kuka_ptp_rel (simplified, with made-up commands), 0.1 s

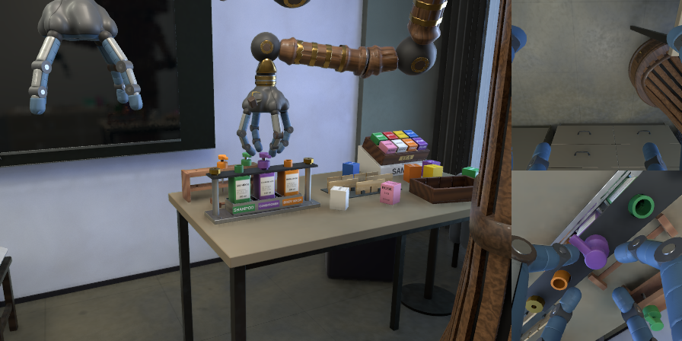R joints 78 32 -102 107 31 -98 68, 537 -263 185, 0 -1 -100, 80 -61 1, 63, tips 0 -41 178, 42 0 179, 1 42 179, -42 0 179. L joints -50 57 86 104 -58 -100 48, 651 266 359, 0 0 -100, 13 -99 0, 195, tips 0 110 179, 110 0 179, 0 -110 179, -110 0 179. Torso joints 653. Base. Camera -4 834 418, 45 -86 -24, -89 -46 0

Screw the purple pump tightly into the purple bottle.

R: GRIP(65.2)
R: SET_thumb({thumb_x 0.0, thumb_y -1.1, thumb_z 0.6})
